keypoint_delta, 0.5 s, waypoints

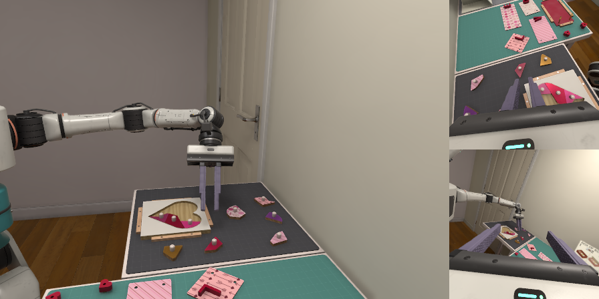R -467 116 333, 73 7 68, 67 -27 -69, 128. L -28 362 693, 3 80 -60, -100 -1 -6, 23. Base. Camera 435, 1 28 96, 100 -3 0

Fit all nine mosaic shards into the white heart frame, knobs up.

R500500500 L535497474590499502572498549
